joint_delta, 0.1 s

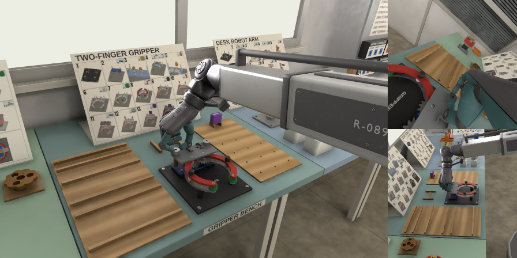R joints 2 80 190 37 -85 -99, 688 90 67, -1 0 -100, -4 100 0, 1, tips 17 32 104, 19 63 104, 6 34 80, -8 30 73, -17 31 65. Torso joints 637. Base. Camera 83 401 510, 75 -45 -48, -49 -87 5

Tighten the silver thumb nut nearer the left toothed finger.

R501490445503675712499t501502499i500497499m500500499r500500498l500500501 B500500500
